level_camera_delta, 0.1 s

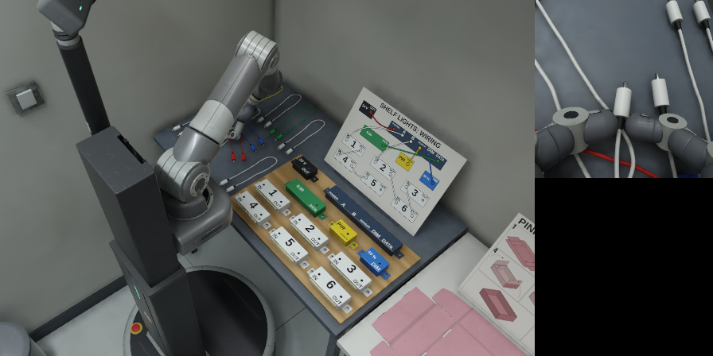R -181 1356 1372, -65 74 -18, -43 -16 89, 5, tips 0 -17 160, 30 105 172, 0 11 160, -30 111 168. Base. Camera 2187, 0 76 64, 100 0 0

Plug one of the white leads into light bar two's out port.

R500501499499500500495t500518488i500497501m500475482r500496503 B500500500
